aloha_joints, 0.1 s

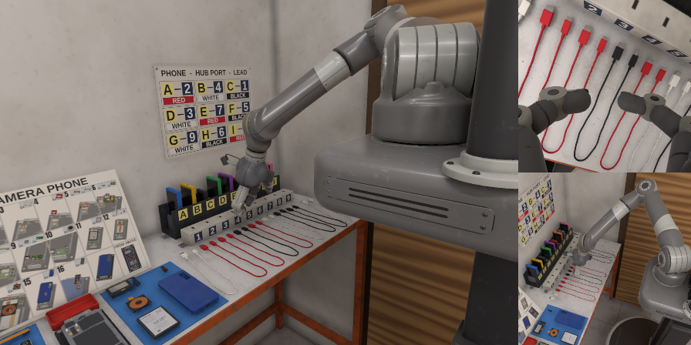R joints 63 72 61 120 87 -54 -33, 579 -88 894, 31 0 -95, 35 -93 12, 28, tips 0 -27 158, 30 125 157, 0 24 160, -30 125 157. Torso joints 889. Base. Camera -108 535 1267, 68 -68 -27, -72 -70 -4
[1.104, 1.258, 1.058, 2.100, 1.510, -0.946, -0.578, 0.18, 0.000, -0.027, 0.158, 0.030, 0.125, 0.157, 0.000, 0.024, 0.160, -0.030, 0.125, 0.157, 0.889, 0.000, 0.000, 0.000]

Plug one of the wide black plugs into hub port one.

[1.059, 1.261, 1.062, 2.023, 1.606, -0.959, -0.503, 0.18, 0.000, -0.027, 0.158, 0.030, 0.125, 0.157, 0.000, 0.024, 0.160, -0.030, 0.125, 0.157, 0.889, 0.000, 0.000, 0.000]
